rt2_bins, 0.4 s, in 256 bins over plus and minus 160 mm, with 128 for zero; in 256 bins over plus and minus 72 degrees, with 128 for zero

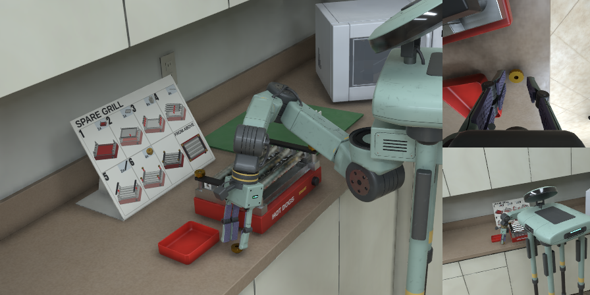R 518 238 39, 12 21 -97, -87 49 0, 38. Base. Camera 32 1466 894, 35 -84 -42, -93 -35 -7

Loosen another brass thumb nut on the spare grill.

0 133 123 191 126 130 97 163 128 128 128
